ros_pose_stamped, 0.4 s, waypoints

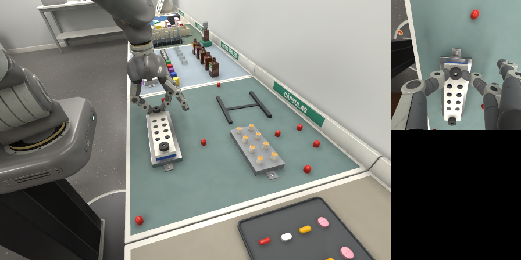R 365 86 61, 0 0 -100, 100 -2 0, 21, tips 0 -24 176, 30 95 176, 0 20 178, -30 94 176. Base. Camera 361 -472 407, 18 74 -65, 96 -28 -6
pose: {position: {x: 0.3650, y: 0.0864, z: 0.0606}, orientation: {x: 0.712, y: 0.702, z: 0.000, w: 0.001}}
gripper: {position: 0.0210}
thumb: {thumb_x: 0.0000, thumb_y: -0.0238, thumb_z: 0.1756}
index: {index_x: 0.0303, index_y: 0.0954, index_z: 0.1763}
middle: {middle_x: 0.0000, middle_y: 0.0204, middle_z: 0.1782}
ring: {ring_x: -0.0303, ring_y: 0.0943, ring_z: 0.1763}
base: {forward: 0.0000, left: 0.0000, turn_left: 0.000}

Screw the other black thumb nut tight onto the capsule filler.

pose: {position: {x: 0.3642, y: 0.0878, z: 0.0615}, orientation: {x: 0.943, y: 0.333, z: -0.001, w: 0.001}}
gripper: {position: 0.0060}
thumb: {thumb_x: 0.0000, thumb_y: -0.0111, thumb_z: 0.1707}
index: {index_x: 0.0303, index_y: 0.0948, index_z: 0.1766}
middle: {middle_x: 0.0000, middle_y: -0.0007, middle_z: 0.1691}
ring: {ring_x: -0.0303, ring_y: 0.0942, ring_z: 0.1763}
base: {forward: -0.0001, left: 0.0000, turn_left: 0.000}
